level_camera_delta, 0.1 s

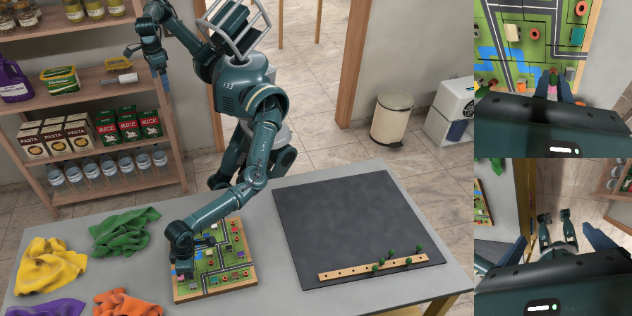R -338 685 1160, 0 100 0, -51 0 86, 110. L -226 1028 571, 0 100 0, 3 0 -100, 17. Base. Camera 1090, -5 69 72, 100 8 0

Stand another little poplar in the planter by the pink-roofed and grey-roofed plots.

R500500500 L500502500500500500515 B500500500
